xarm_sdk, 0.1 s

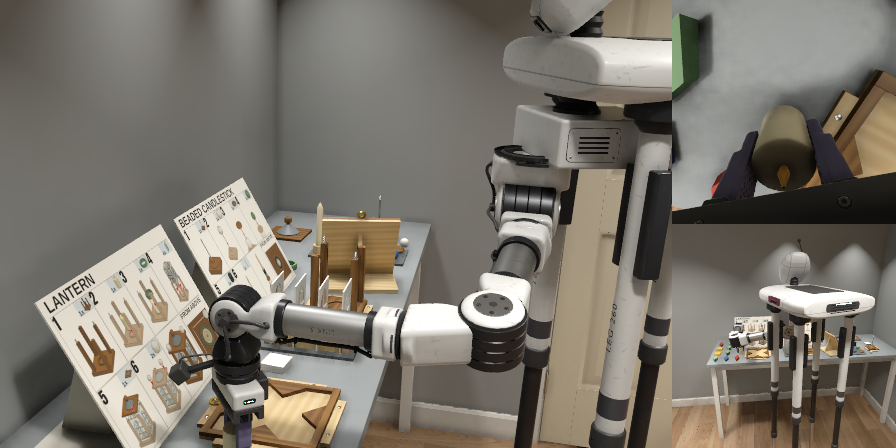R 751 198 37, 1 0 -100, 32 -95 0, 43. Base. Camera 736 1145 672, -13 -95 -28, -99 13 3
arm.set_servo_cartesian([751.4, 198.2, 36.9, -179.9, -0.4, 18.9])
arm.set_gripper_position(330)
base.move(0.0, 0.0, 0.0)

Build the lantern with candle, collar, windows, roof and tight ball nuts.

arm.set_servo_cartesian([751.0, 199.1, 73.9, -180.0, -0.4, 18.9])
arm.set_gripper_position(253)
